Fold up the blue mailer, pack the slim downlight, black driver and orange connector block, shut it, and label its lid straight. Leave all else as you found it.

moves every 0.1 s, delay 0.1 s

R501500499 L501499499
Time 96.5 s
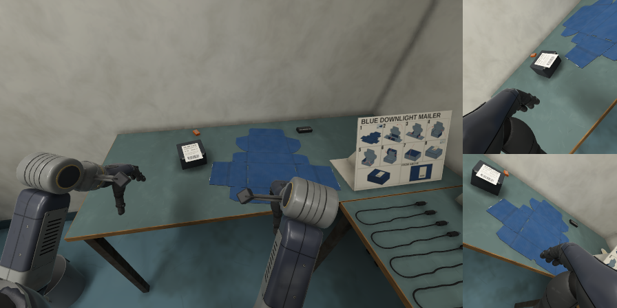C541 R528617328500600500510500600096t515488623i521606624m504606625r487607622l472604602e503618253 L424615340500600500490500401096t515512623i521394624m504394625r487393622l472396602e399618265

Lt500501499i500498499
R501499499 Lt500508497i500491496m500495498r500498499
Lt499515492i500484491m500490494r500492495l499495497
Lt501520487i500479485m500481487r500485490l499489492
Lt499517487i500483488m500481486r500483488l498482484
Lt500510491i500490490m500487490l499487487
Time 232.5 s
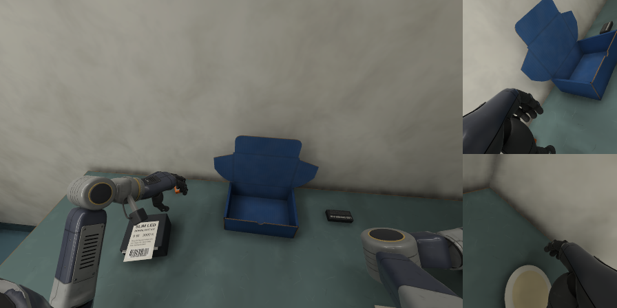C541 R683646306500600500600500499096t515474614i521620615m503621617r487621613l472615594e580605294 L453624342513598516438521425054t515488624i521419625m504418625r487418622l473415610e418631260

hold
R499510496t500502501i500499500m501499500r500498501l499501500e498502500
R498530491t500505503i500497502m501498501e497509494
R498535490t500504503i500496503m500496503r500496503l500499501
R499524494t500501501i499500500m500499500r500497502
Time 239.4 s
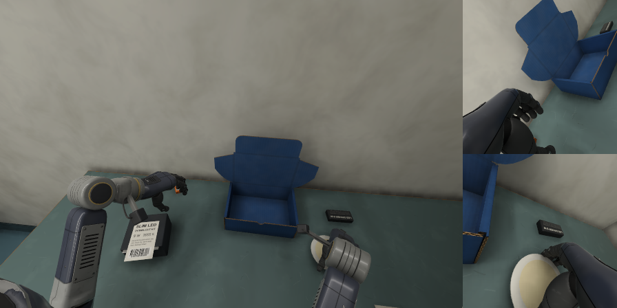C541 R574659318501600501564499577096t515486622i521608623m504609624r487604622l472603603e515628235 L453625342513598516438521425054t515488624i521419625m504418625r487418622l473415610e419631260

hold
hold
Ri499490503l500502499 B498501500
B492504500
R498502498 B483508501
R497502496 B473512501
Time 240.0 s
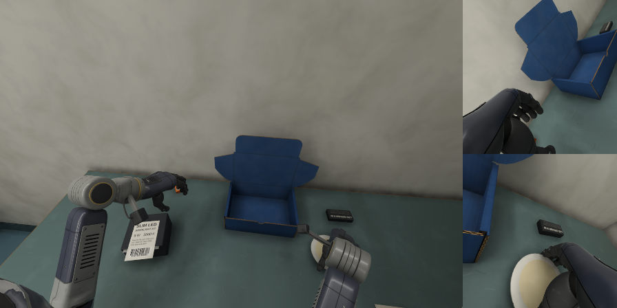C541 R574659318501600501564499577096t515486622i521608623m504610624r487604622l472604602e515628234 L453625342513598516438521425054t515488624i521419625m504418625r487418622l473415610e418631259

B465517502
B457520502
B451523502
B446525502
B443527503
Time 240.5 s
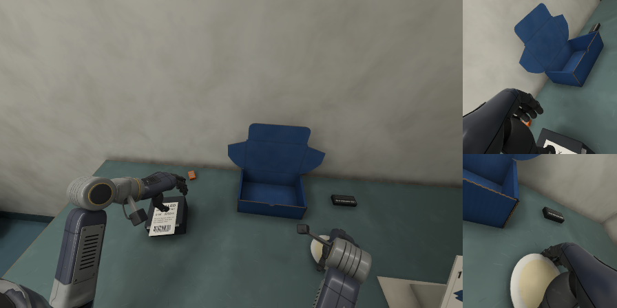C541 R574659318501600501564499577096t516486622i521608623m504609624r487604622l472604602e515628234 L453624342513598516438521425054t515488624i521419625m504418625r487418622l473415610e419631260

B441528503
B441528503
B441527502
L501500500 B444526502
B448524502
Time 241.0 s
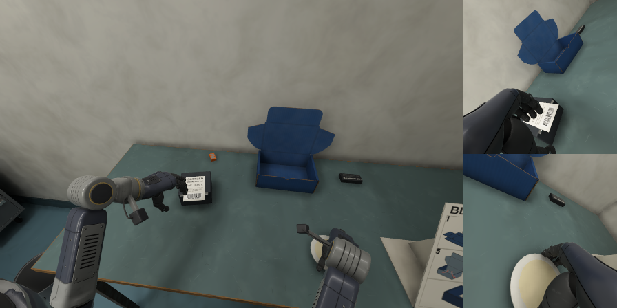C541 R574659318501600501564499577096t516486622i521608623m504609624r487604622l472604602e516628235 L454625342513598516438521425054t515488624i521419625m504418625r487418622l473415610e419631260

B454522502
Ri499488503m499496501l500499500 B460519502
B468515502
Ri499489503l500501499 B477511501
Rl500504498 B486507500
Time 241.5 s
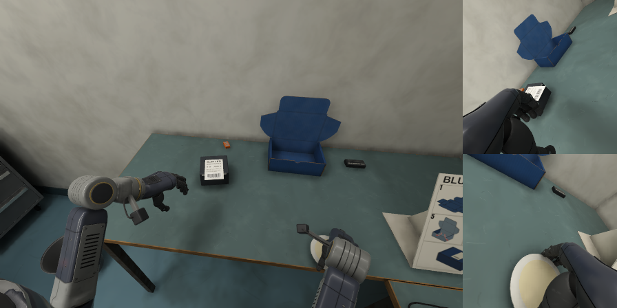C541 R574659319501600501564499577096t516486622i521607623m504608624r487604622l472603603e516628236 L454625343514598516438521425054t515488624i521419625m504418625r487418622l473415610e419631261

hold
hold
R501501501500500500500l500498501 B500500500
Re506503497
Rm501500500e516508493
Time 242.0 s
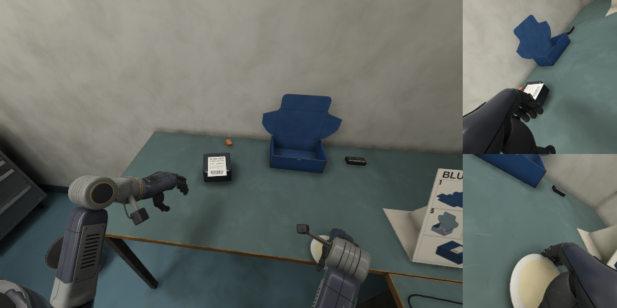C541 R574658318501600501564498577096t516485622i521607624m503606624r487603622l472606601e515628234 L454625342513598516438521425054t515488624i521419625m504418625r487418622l473415610e419631260

R500501498l500501499e522510491
Re522509491
hold
hold
hold
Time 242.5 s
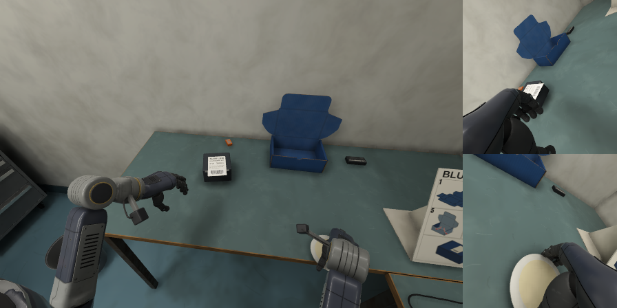C541 R574658318501600501564499577096t516485622i521607623m504607624r488603622l472606601e524632231 L453624342513598516438521425054t515488624i521419625m504418625r487418622l473415610e418631261

R499501497
R497501495
R497501495e488494500
R497501496e487493502
Re492496502
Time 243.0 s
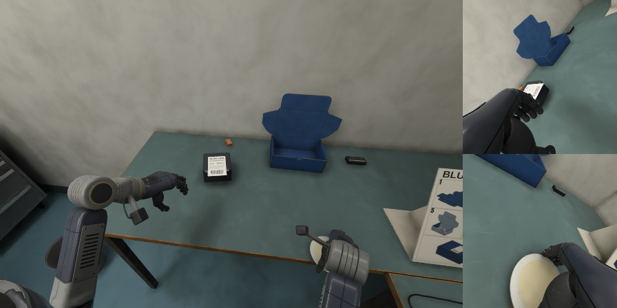C541 R573658317501600501564499577096t516485622i521607623m504608624r488603622l472606601e521630230 L453624342513598516438521425054t515488624i521419625m504418625r487418622l473415610e419631260

Rt499506502i499492503
R500501498t500502500i500497501m500499500r500499500
Rt500499500i500500499m500501499r500501500l500501499
Rt500499500i500502499m500503499r500503500l500502498
Rt500498500i500506497m500505498r500504499l500504498
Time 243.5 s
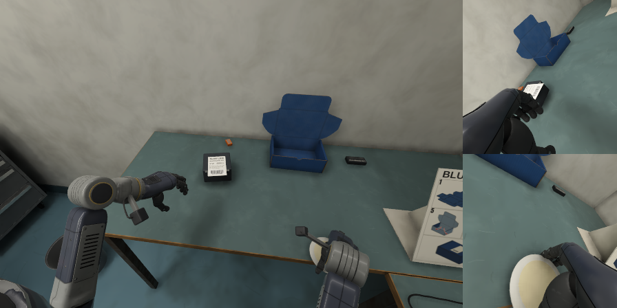C541 R572658317501600501564498577096t515482621i521607623m504608623r487604622l472606600e519629230 L454625342513598516438521425054t515488624i521419625m504418625r487418622l473415610e419631260

Rt501498499i500505496m500505497r500505498l500505497
Rt500491495i500514491m500512492r500508495l499510492
Rt501489492i500510491m500511492r500513492l500507494
Rt500493495i500508494m500507496l500504496
Rt498499498i500501499m500500501l500501499
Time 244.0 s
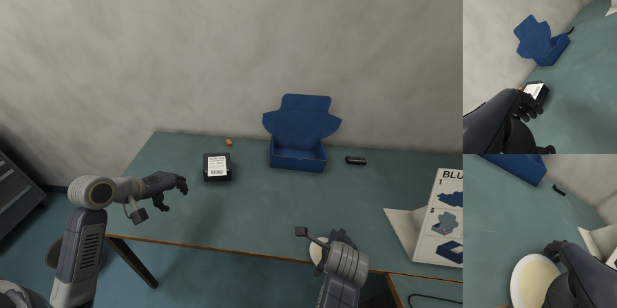C541 R572659316501600501564499577096t516474617i521619616m504620616r487614617l472616594e518629230 L453624342513598516438521425054t515488624i521419625m504418625r487418622l473415610e419631260

Rt499502500
Rr500501499
Rt500501500
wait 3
R501499499
R501494499e500500504
R500487499e497499507
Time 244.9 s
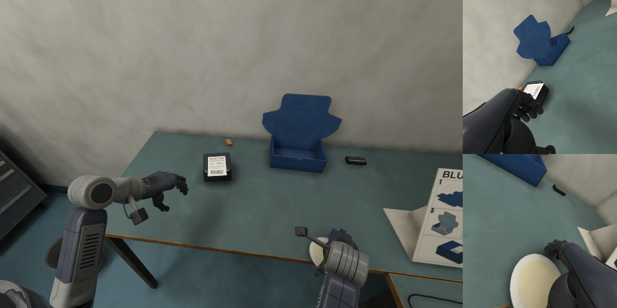C541 R572659316501600501564499577096t515474615i521620615m504620617r487621613l472617593e519629231 L454624342513598516438521425054t515488624i521419625m504418625r487418622l473415610e419631260

R500478499e493497514
R500471499e491497520
R501467499e498500521
R501469499
R501481499
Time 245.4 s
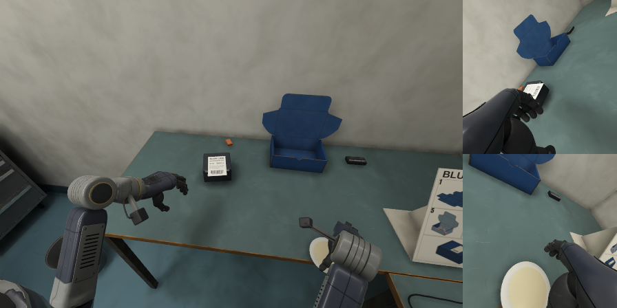C541 R572648316501600501564499577096t515474615i521620615m504620617r487621613l472617593e516628238 L454624342513598516438521425054t515488624i521419625m504418625r487418622l473415610e419631260

hold
hold
hold
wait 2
R501501499
hold
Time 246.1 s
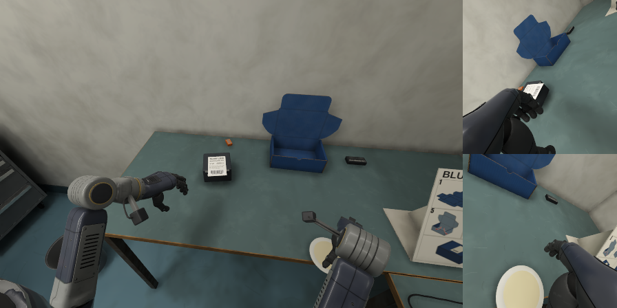C541 R573641316501600501564499577096t515474615i521620615m504620617r487621613l472617593e517629241 L454625342513598516438521425054t515488624i521419625m504418625r487418622l473415610e419631260

R501500499
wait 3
R501499500
R501498501501499500500
R502496503502499500500
R502493505502498499500
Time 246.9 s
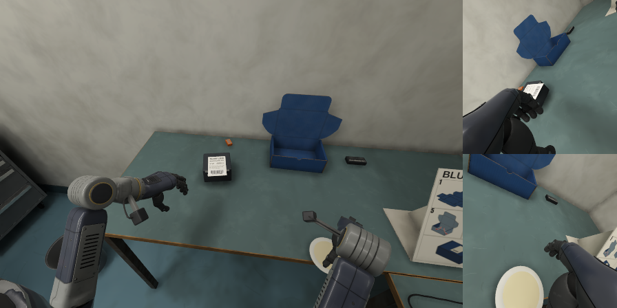C541 R573641317501600501563498577096t515474615i521620615m504620617r487621613l472617593e518629241 L454625342513598516438521425054t515488624i521419625m504418625r487418622l473415610e419631260

R503491507503497499500e508504506
R504490509504497499500e511504506
R504489510505496498500e511504507
R504487511505495498500e512505507
R504486511505495497500e515505508
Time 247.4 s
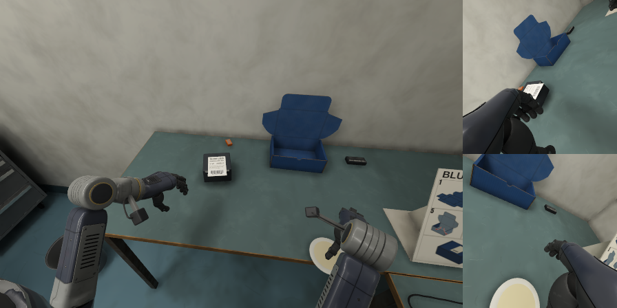C541 R574636322503600508559492580096t515474615i521620615m504620617r487621613l472617593e522631245 L453625342513598516438521425054t515488624i521419625m504418625r487418622l473415610e419631260

R504486511505494497500e517505507
R503487511504492497500e519506506
R503488509504492496500e520505504
R502490507503491496500e521506501
R500491506502490496500e522505500
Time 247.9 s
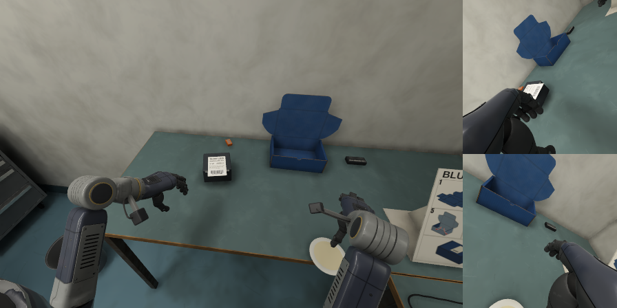C541 R576629329508598516547482586096t515474615i521620615m504620617r487621613l472617593e531634248 L453625342513598516438521425054t515488624i521419625m504418625r487418622l473415610e419631260

R498495504501490496500e522505497
R497499501500489496500e521505494
R495502498499488496500e520504492
R492506496497488497500e519503489
R490511493496488499500e517502487
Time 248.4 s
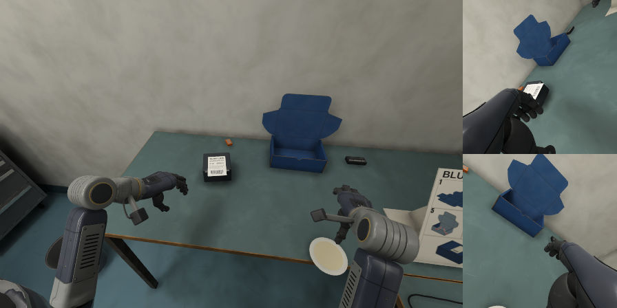C541 R575627331512598518527479594096t515474615i521620615m504620617r487621613l472617593e543637246 L453624342513598516438521425054t515488624i521419625m504418625r487418622l473415610e419631260

R489514490495488500500e515501484
R488515488495488500500e512501482
R490516486495489501500
R492516484496491501500
R496515483497494501500
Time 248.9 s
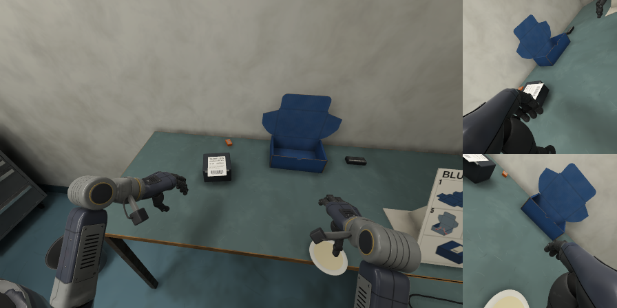C541 R569635325509599512505488599096t515474615i521620615m504620617r487621613l472617593e550638237 L453625342513598516438521425054t515488624i521419625m504418625r487418622l473415610e419631260

R500513483498497501500e497498481
R504511484499498501500e491497483
R506509484500500501500e487496482
R506507486501501501500e487496484
R507506487501502501500e486496487
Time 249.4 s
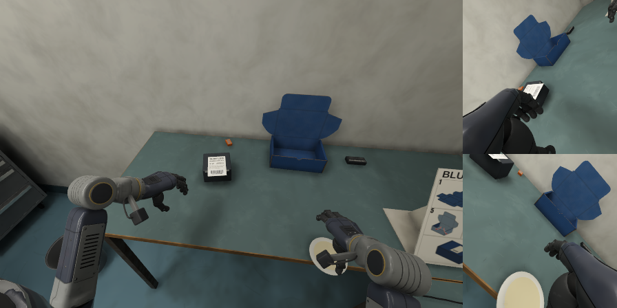C541 R568642317507599509498491600096t515474615i521620615m504620617r487621613l472617593e548636226 L453625342513598516438521425054t515488624i521419625m504418625r487418622l473415610e419631260

R506504489502503501500e484496489
R504503490503503501500e483495490
R502502492503503502500e483495492
R502501493503503502500e484495495
R501500494502503501500e485496497
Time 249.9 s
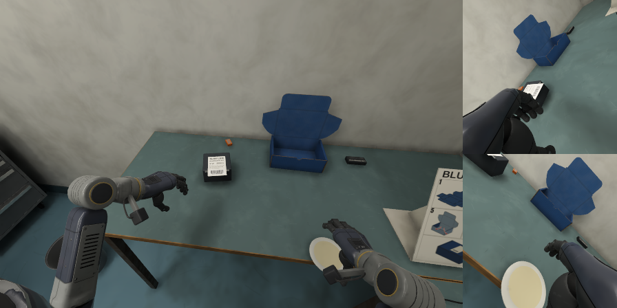C541 R571644312505599513504487599096t515474615i521620615m504620617r487621613l472617593e539634219 L453625342513598516438521425054t515488624i521419625m504418625r487418622l473415610e419631260

R501499496502502501500e485496499
R501498497503502502500e486496500
R500498498503502502500
R500498498503502501500e490497500
R500499498502502501500
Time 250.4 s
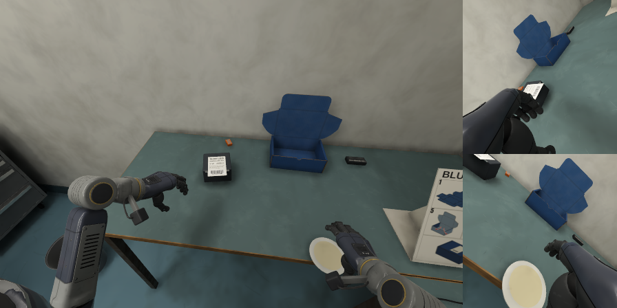C541 R571644310503598518508482598096t515474615i521620615m504620617r487621613l472617593e532631218 L453625342513598516438521425054t515488624i521419625m504418625r487418622l473415610e419631260

R500499499
R500499500501501500500e495499502
R501499499e495498502
hold
hold
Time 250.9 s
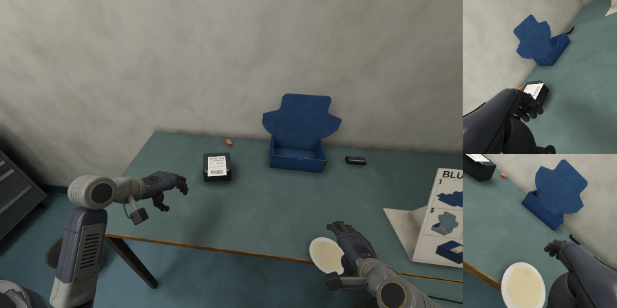C541 R571643310503598520511480597096t515474615i521620615m504620617r487621613l472617593e528630219 L453624342513598516438521425054t515488624i521419625m504418625r487418622l473415610e419631260

hold
R500512501t500503503i500497503m500497502r500497502l500498502
R501523503500500501500t500504503i500499501m500498501
R501527504t500502501i500498501m500498501
R501526504t500503500i500497501m500499500r500499501
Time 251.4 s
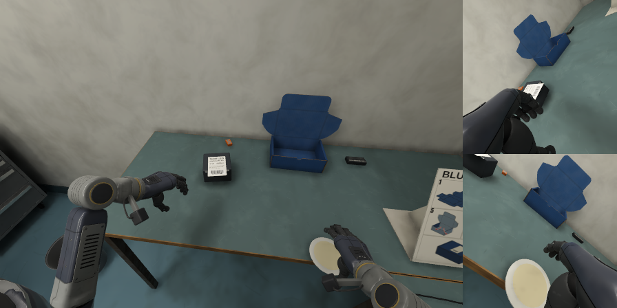C541 R572650311502598520511480597096t515477617i521618617m504618618r487618614l472615594e527630218 L453625342513598516438521425054t515488624i521419625m504418625r487418622l473415610e419631260

R501521505t500509503i500494503m500497501
R501515505t500500501i500501499m500500501
R500507503t500504502i500498501m500498501e505501498
Rt500495498i500502499m500501500e509501494
Re511501492
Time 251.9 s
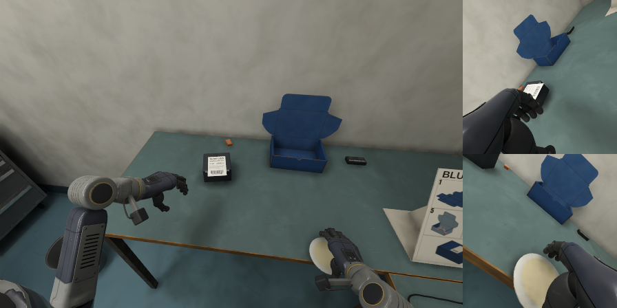C541 R572658314502598520511480597096t515481619i521615618m504616619r487618615l472615595e527629216 L453625342513598516438521425054t515488624i521419625m504418625r487418622l473415610e419631260

Re512501492
Ri500502500m500499501l500499501e512501492
R500499497504500500500t500504502i500497502m500496502r500496503l500496503e507496487
R500498493509500499500i500496503m500495503r500495503l500495504e500489477
R499499490512500498500t500504502i500494503m500495503r500495503l500495504e496484471
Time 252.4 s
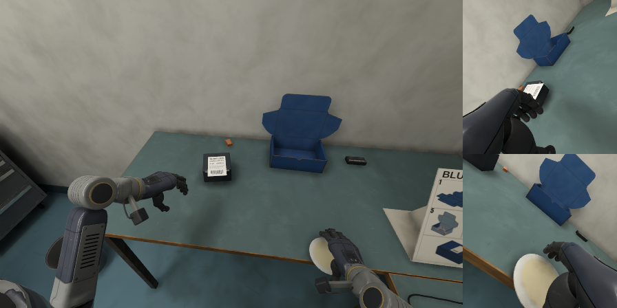C541 R571658313502597524511476596096t515479618i521615618m504614621r487616617l472612597e533629211 L453625342513598516438521425054t515488624i521419625m504418625r487418622l473415610e419631260

R498499489514500498500t500503502i500496503m500496503r500495503l500496503
R499500490513500499500t500507504i500496503m500495503r500495503l500494504
R500500492511500499500t500506503i500495503m500495502r500495503
R500500493511500499500t500495497i500493503m500494501r500495502l500495503
R499501493511500499500i500493503m500495501r500494501
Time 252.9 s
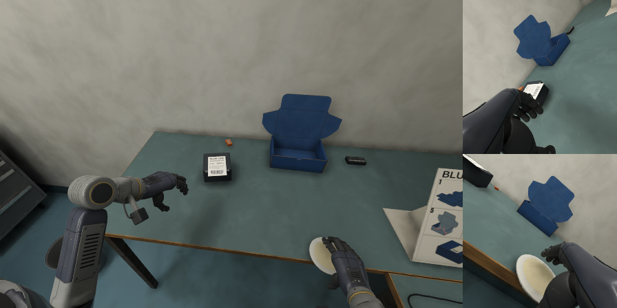C541 R571657310504590544510456589096t515486622i521609623m504608625r487608621l472605602e533620196 L454625343513598516438521425054t515488624i521419625m504418625r487418622l473415610e419631261

R499502494510500499500m500495501r500495500e523487479
R500502495509500499500i500496501m500495500r500495500l500499501e510491489
R500503495507500499500i500497500m500496500r500496500l500495503e492496498
R500502497507500499500m500496500r500496500l500503498e476501507
R500499499506500499500m500495500r500496500e480502507
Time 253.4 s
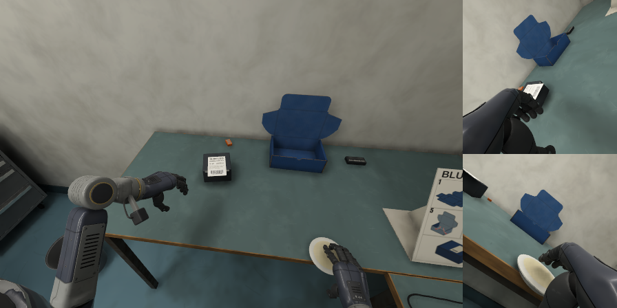C541 R571659307506580559509440580096t515478618i520596627m504599625r488600622l472600605e539614187 L453625343513598516438521425054t515488624i521419625m504418625r487418622l473415610e418631261

R500498500504500499500r500496500e498500500
Rl500503498e509498495
R501501498501500500500i501500499m500495500r500496500
R500502497504500500500t500505502i501506499m500499500r500499500l500502499
R499501498506500500500t500502501i500508498m500499500r500499500l499500500e484502507
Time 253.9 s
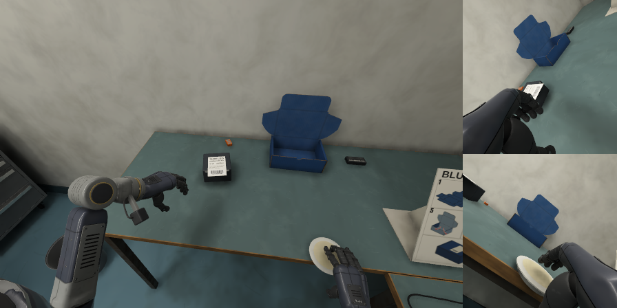C541 R571659307507576564509435576096t515479618i521593628m504593625r488594622l472606601e536614188 L453625343513598516438521425054t515488624i521419625m504418625r487418622l473415610e418631261

R500499499504500499500t500509505i500501498m500498500r500497500l500493504e497501501
Rt500510505i500495499r500497500l500490505e508499496
R501500499501500500500t500511505i500491499m500495500r500495500l500493504e509499495
R500501499503500500500t500511502i500492499m500496500r500496500e499501501
R500501499506500500500t500509501m500495500r500495500e490503507
